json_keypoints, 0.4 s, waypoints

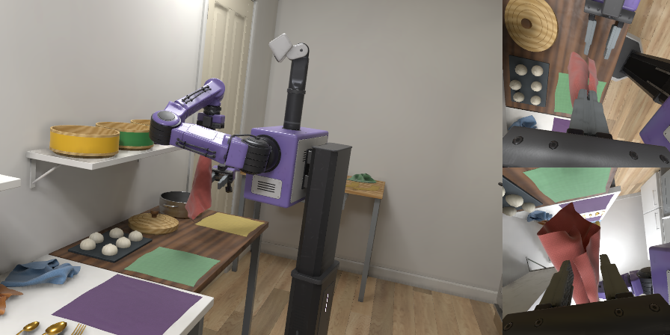R 354 -16 1042, -17 95 -26, -98 -18 0, 41. L 359 44 1198, 0 0 -100, -98 -21 0, 2. Base. Camera -567 1549 1457, 43 -88 -18, -88 -45 11
{"right": {"points": [374.3, -129.7, 1072.9, 383.8, -10.2, 1041.9, 324.0, -20.9, 1041.8]}, "left": {"points": [358.8, 44.0, 1317.8, 348.2, 41.7, 1197.8, 369.5, 46.2, 1197.8]}, "base": [0.0, 0.0, 0.000]}

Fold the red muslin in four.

{"right": {"points": [368.8, -100.2, 1069.7, 378.4, 19.3, 1038.7, 318.6, 8.7, 1038.6]}, "left": {"points": [359.0, 44.2, 1317.8, 348.7, 41.9, 1197.8, 369.2, 46.2, 1197.8]}}
